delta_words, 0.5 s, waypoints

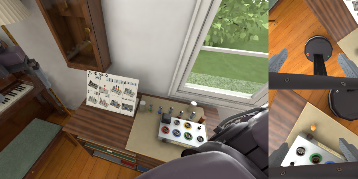R 393 614 175, 0 100 0, -93 0 -36, 110. L -333 249 238, 0 100 0, 88 0 48, 110. Base. Head -29 46. Camera 799, 0 72 70, 100 0 0

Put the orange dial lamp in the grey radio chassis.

R left 1 down 29 near 1 close 40 L right 0 tipaway 0 B500500500 E501500
